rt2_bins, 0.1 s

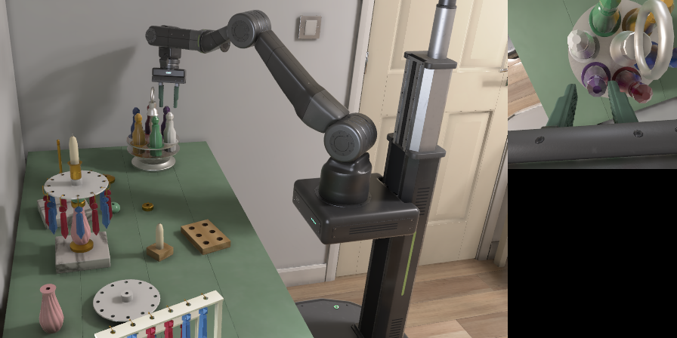R 491 -528 205, 8 25 -97, 96 -28 1, 37. Base. Camera 785 1353 867, -28 -86 -43, -96 29 6

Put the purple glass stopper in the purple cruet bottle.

0 116 127 136 128 128 128 170 128 128 128
